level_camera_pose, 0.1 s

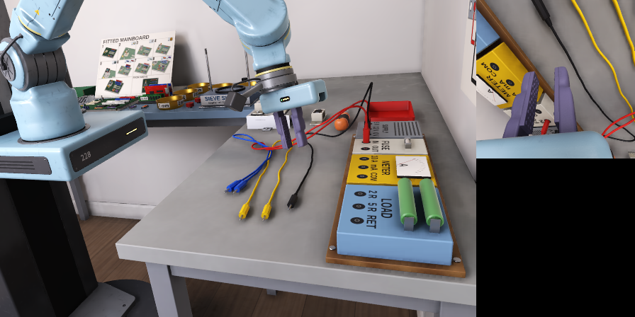R 62 207 605, 12 97 -22, -76 24 60, 19. Base. Camera 296, -4 35 93, 99 12 0
R516552401512597478424524560019 B500500500

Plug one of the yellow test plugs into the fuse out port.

R512552398504595469417521552019
